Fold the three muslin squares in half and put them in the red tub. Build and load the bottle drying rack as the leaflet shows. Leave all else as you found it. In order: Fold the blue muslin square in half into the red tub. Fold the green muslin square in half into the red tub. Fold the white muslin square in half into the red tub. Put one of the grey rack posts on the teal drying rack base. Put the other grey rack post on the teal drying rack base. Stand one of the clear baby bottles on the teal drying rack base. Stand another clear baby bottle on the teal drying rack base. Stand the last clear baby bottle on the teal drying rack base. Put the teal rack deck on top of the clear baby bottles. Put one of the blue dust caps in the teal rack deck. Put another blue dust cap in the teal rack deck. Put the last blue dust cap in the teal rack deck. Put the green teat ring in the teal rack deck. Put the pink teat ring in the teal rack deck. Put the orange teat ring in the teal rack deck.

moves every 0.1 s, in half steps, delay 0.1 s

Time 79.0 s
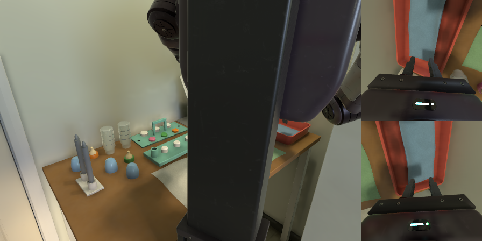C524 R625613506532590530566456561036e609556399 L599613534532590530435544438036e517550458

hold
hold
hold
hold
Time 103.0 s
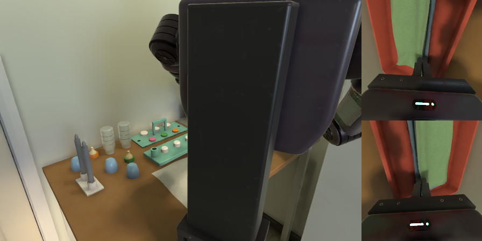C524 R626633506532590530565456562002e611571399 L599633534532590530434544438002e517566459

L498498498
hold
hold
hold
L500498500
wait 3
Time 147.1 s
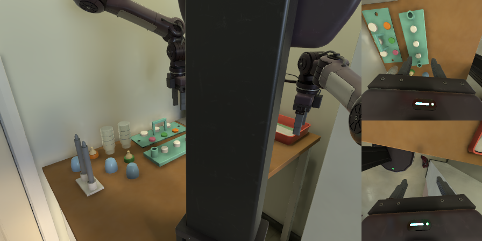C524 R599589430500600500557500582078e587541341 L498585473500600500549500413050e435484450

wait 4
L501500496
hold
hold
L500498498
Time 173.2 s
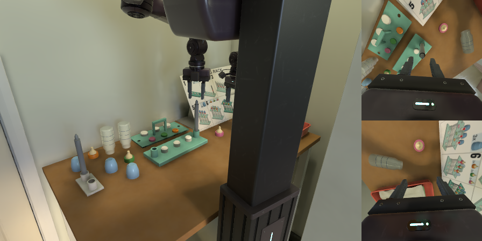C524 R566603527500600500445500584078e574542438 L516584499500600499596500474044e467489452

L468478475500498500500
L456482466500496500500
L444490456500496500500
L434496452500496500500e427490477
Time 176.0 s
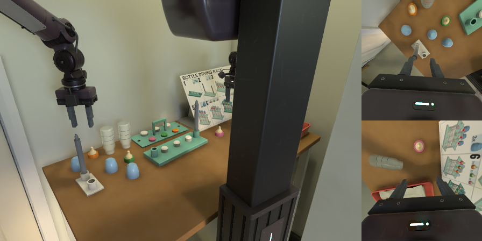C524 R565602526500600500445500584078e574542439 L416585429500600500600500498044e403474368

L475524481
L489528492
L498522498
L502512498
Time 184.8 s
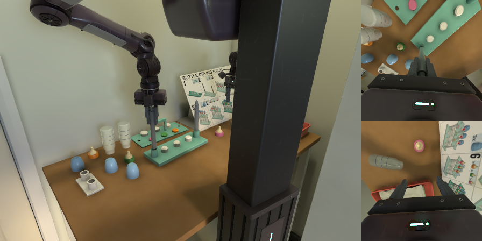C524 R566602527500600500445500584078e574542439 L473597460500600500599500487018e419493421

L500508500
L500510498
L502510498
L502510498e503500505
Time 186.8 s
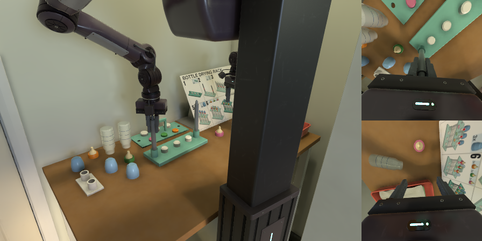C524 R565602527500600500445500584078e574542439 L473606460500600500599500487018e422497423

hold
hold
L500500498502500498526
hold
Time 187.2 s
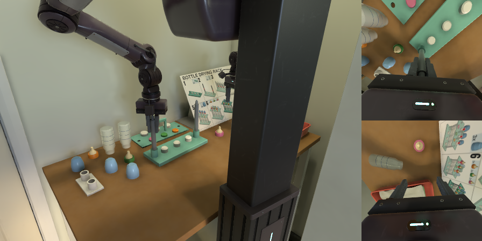C524 R566602527500600500445500584078e574542439 L473606460499600500599501487018e422497422

hold
hold
hold
hold
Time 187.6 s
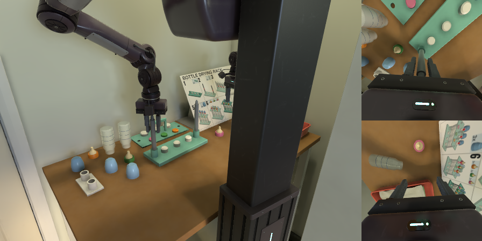C524 R565602527500600500445500584078e574542439 L473606460500600500599500487038e422497422

L501498496
hold
hold
hold
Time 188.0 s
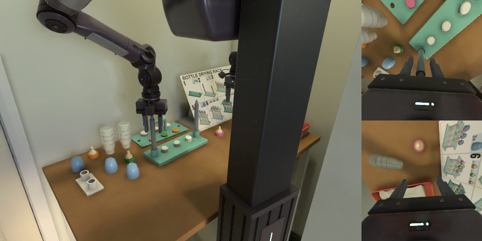C524 R566602527500600500445500584078e574542439 L473606460500600500599500487044e422497422

R501500496502504500500 L500494498
R502502492504508503500 L500490498
R503506486507512506500 L500482498
R506510483511518506503 L498474498500500500503
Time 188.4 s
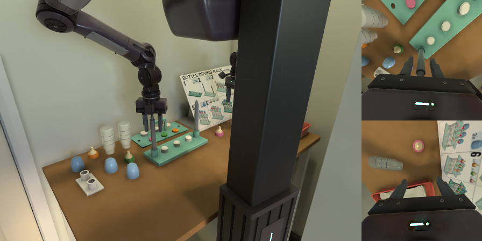C524 R566603526498600502449498586078e574542437 L473604460500600500599500487044e422496422

R506512481513522507500 L500468498
R506512479514524509500 L500466498
R506512479514526509500 L500464498
R506514479514526509500 L500464498
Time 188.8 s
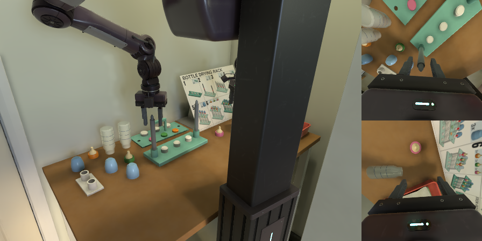C524 R567606521493599514468485593081e575542425 L473596460500600500599500487047e419493421

R506514479514526509500 L500464500
R508512479514526509500 L500466498
R508512479514526509500 L498466500e495478505
R508512479514526509500e504488460 L498468500500500500503
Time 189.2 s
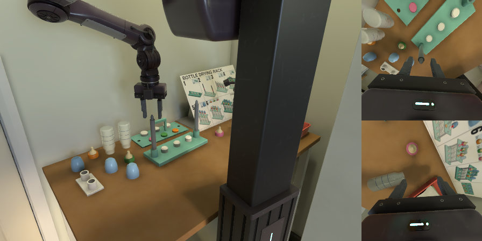C524 R569610517490596527489472595081e576539414 L473588460500600500599500487047e418489421

R505506487509516506500e525492479 L500480498
Re545496501
R502500498e551498511
Re551498512 L500500500500498502503
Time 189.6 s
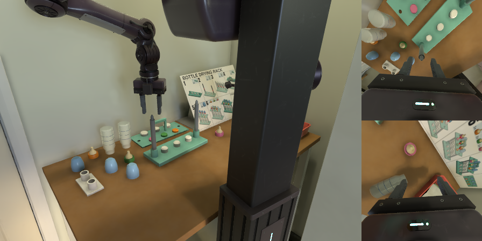C524 R569610516490594531497468595081e584538412 L473586460500600500599500487050e417487422

R504504491501508504500e540494502 L496494501500496500500
R506506483504520509500e518490481 L489486506500494500503
R505506476506526511500 L478486510500490500500
R503506476503528513500 L470492514500486500500
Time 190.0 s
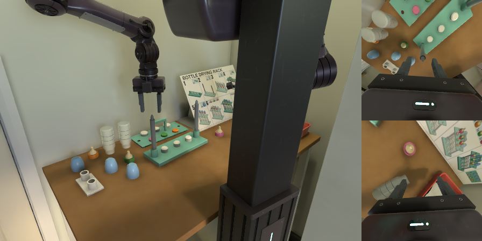C524 R571612513489593535511466594081e589536408 L470584462500600500600500492054e416486421

R504506478503528515500 L468498518500482500500
R504506478501528515500 L467500520500482500505
R506506479501528513500e480492479 L467500522500482500500
R506506479501526513500e496490481 L469500522500482500500
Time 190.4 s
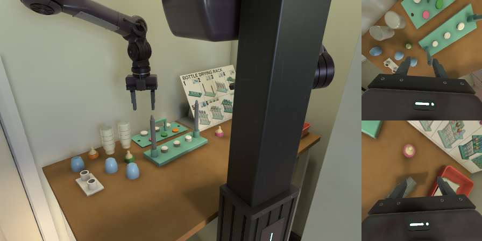C524 R571614508487591539534468588081e583534402 L463584467500600500600500506059e415485419

R505504485500518510500e516492491 L479500512502488500500
Re533496501 L493498503
R501500496e540496506 L500498498500498500500
R503502495500504502500e530496502 L497498504500496500503
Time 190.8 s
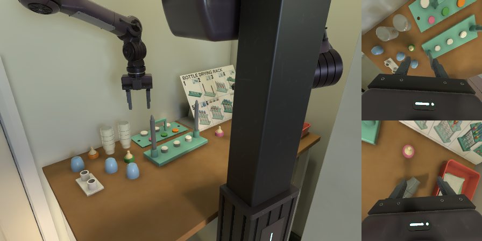C524 R572614506486591540543469585081e589532401 L460584469500600500599500512059e415485419

R502504488500516508500e502494490 L483500513500490500500
R504504480501526513500 L470500518500484500505
R505504476501528515500 L465500519500482500500
R505506476501528515500e491490482 L466500517500482500508
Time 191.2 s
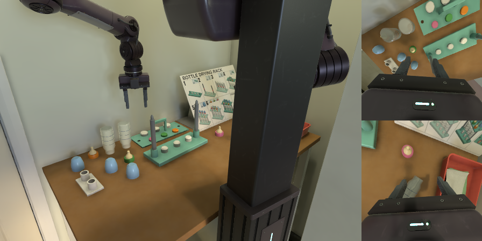C524 R573615503485589543559473576081e586530397 L454584473500600500597500523064e415485419

R505506476501528515500e510488484 L467500520500482500500
R509508477501528515500e511488484 L469500522500482500500
R508508479501528515500e509488486 L469502520500482502500
R506508479499528514500e509488488 L469506520500480502500
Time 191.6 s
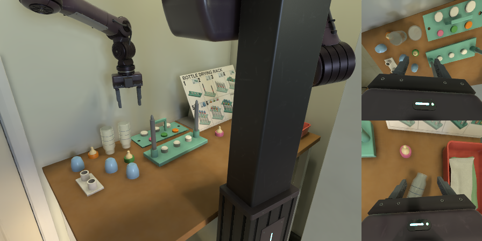C524 R574617498485587547577480561081e588527393 L447585478500600499593500536067e415485419

R507512477499526514500e510490490 L469516520502478500500
R507516477499526514500e506494493 L471528521502478500500
R507520475497526514500e497496493 L473538521500478500500
R507522477495526515500e495498497 L476544519500476500500
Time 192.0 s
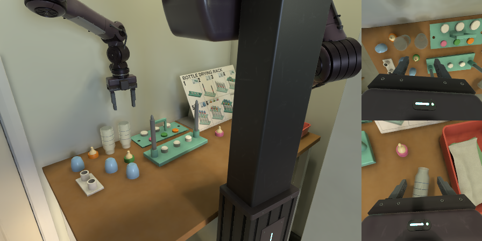C524 R575621493486586548589490544081e589525391 L440591483500600499586500552067e418488422

R508522479495524513500e496500499 L476542518502478500500
R506518483498518510500e504498499 L483534515502482500500
R505512487498512508500e512498502 L488522508500488500500
R504506493499506504500e512500502 L495512503500494500500
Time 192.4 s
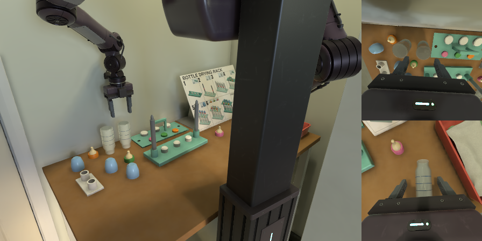C524 R576625490485586548595499530081e590525390 L436599487500600499578500563067e422493424

hold
hold
R500498498500500500500
L498498498
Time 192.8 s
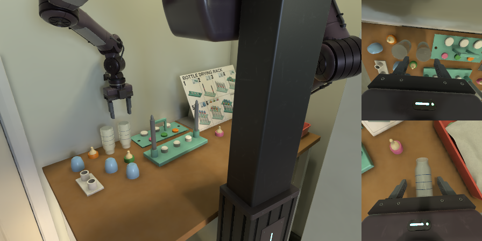C524 R577625489486587548596500529081e591525390 L436599487500600500577500564067e422493424

hold
hold
R502502498
R502506498
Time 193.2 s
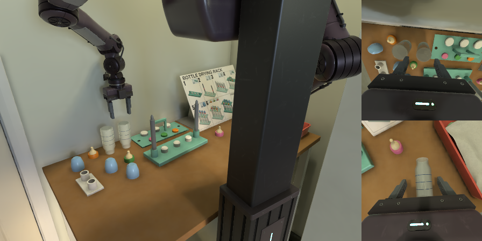C524 R577626489486587548596500529081e591525390 L435599487500600500577500564067e422493424

R502512498
R504518499500500500497
R504524499
R505528497500500500495
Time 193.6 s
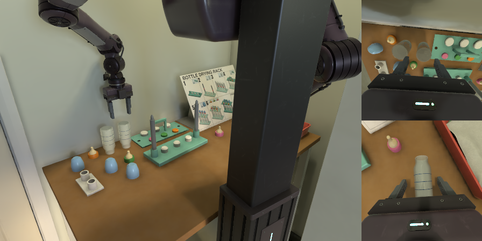C524 R577630489486587548596500529081e591526392 L435599487500600500577500564067e422493424

R505528497
R505524497
R503516496
R503510496
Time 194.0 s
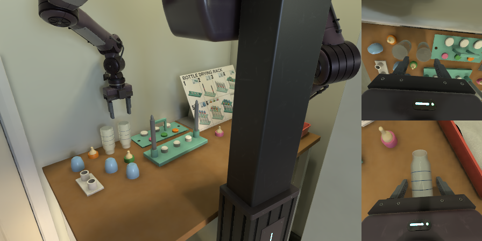C524 R578635489485587548596500529076e591528395 L435599487500600500577500564067e422493424

R502506498
hold
hold
R500498498500502500460
R500498498500502500460
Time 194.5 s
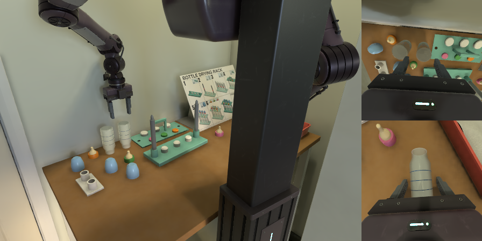C524 R578636489486587548596500529076e591528395 L435599487500600500577500564067e422493424

R500500498500500500460
hold
hold
R500498498500500500460
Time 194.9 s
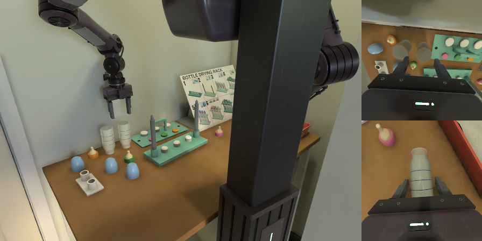C524 R578636489486587548596500529055e591528395 L435599487500600500577500564067e422493424

R500498498500500500490
R500500498500500502490
R500500498500500500490
hold
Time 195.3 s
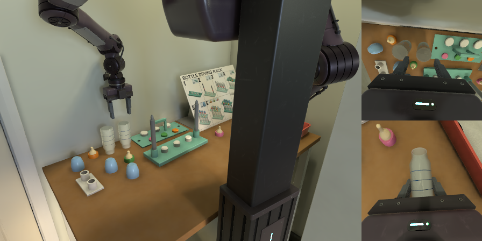C524 R578636489485587548596500529051e591528395 L435599487500600500577500564067e422493424

hold
hold
hold
Re511498504
Re540494512
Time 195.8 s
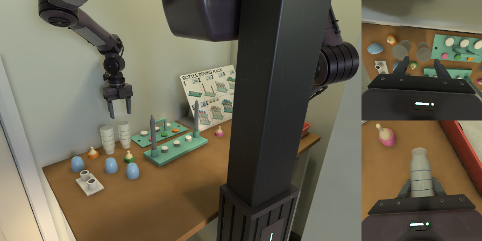C524 R578636489486587548596500529051e592528396 L435599487500600500577500564067e422493424

Re561490519
Re566490526
R502498500e567488532
Re564488536
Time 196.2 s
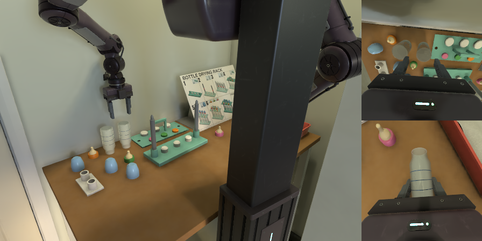C524 R578636489486587548596500529051e606525401 L435599487500600500577500564067e422493424

Re559486541
Re556486546
Re553486550
Re548486553
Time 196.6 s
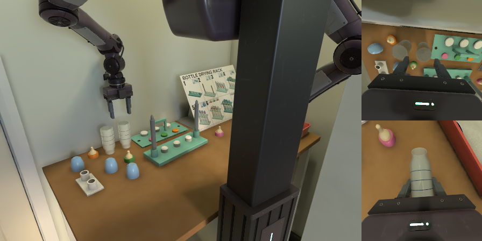C524 R578636489486587548596500529051e619522410 L435599487500600500577500564067e422493424

R498496498e537486547
R498492498e524488532
R498484500e518490514
R496474499e514488503
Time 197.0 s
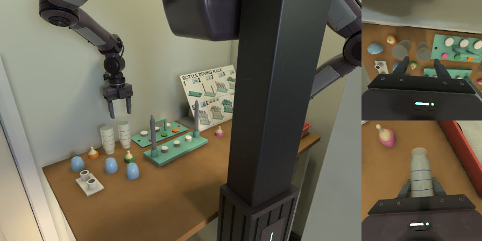C524 R578635489486587548596500529051e624520417 L435599487500600500577500564067e422493424

R496464499
R496456501
R494454501500502502500 L500500498
R488456500499508506500
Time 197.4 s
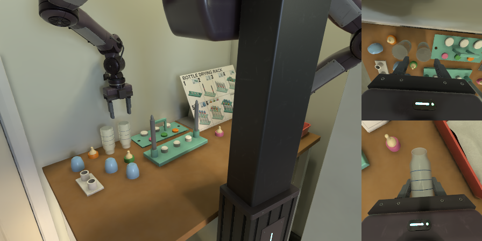C524 R577627489486587548596500529051e629515416 L435599487500600500577500564067e422493424

R484466497496512507500
R480474496493516507500
R477480493492522511500
R473486492491524512500
